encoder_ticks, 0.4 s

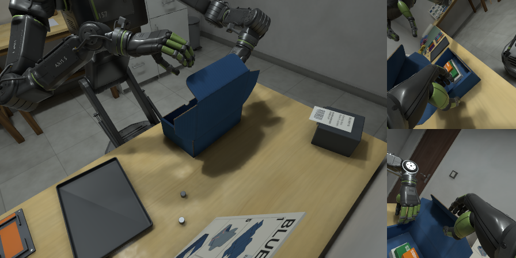R joints 45 38 -41 118 38 -45 28, 540 -52 1041, 48 44 -76, 63 43 65, 42, tips 15 18 125, 21 75 125, 4 75 125, -12 76 121, -28 78 109. L joints 57 29 -45 71 90 -83 -72, 546 132 882, 11 -9 -99, 14 99 -8, 41, tips 15 -19 124, 21 -75 125, 4 -75 125, -12 -75 122, -27 -77 109. Torso joints 402. Base. Camera 965 -392 1327, -55 47 -70, 68 73 -5
2557,2481,1586,3388,2476,1536,2364,42,15,18,125,21,75,125,4,75,125,-12,76,121,-28,78,109,2693,2381,1538,2855,3076,1103,1226,41,15,-19,124,21,-75,125,4,-75,125,-12,-75,122,-27,-77,109,402,0,0,2048

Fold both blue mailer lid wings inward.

2738,2623,1498,3297,2981,1415,1845,42,15,18,125,21,76,125,5,76,125,-12,76,121,-27,78,109,2662,2449,1616,2904,3156,1088,987,41,15,-18,124,21,-75,125,4,-75,125,-12,-75,122,-27,-78,109,403,0,0,2048
